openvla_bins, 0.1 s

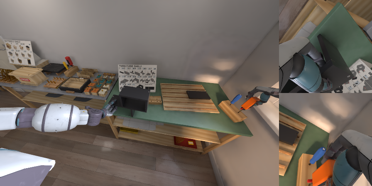R 839 56 699, 1 67 74, 27 -72 64, 33, tips 1 29 150, 29 77 153, 7 88 155. L -213 85 816, 42 -64 65, 0 -71 -70, 10, tips 20 -36 155, 30 -65 153, 6 -66 154. Base. Camera 756, 0 -71 -71

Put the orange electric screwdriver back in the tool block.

128 132 132 128 128 128 42 128 128 128 128 128 128 128 128 128 128 128 128 128 128 128 0 128 128 128 128 128 128 128 128 128 128 128 128
